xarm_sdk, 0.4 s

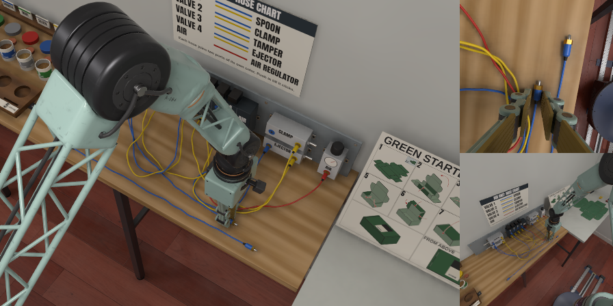R 647 -264 876, 0 0 -100, -100 10 0, 19. Base. Camera 33 -484 2098, 54 20 -82, 42 -91 5
arm.set_servo_cartesian([647.4, -263.7, 875.5, -180.0, -0.1, -95.6])
arm.set_gripper_position(93)
base.move(0.0, 0.0, 0.0)

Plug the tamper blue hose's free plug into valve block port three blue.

arm.set_servo_cartesian([646.4, -264.3, 876.6, -180.0, 0.0, -95.1])
arm.set_gripper_position(1)
base.move(0.0, 0.1, 0.0)
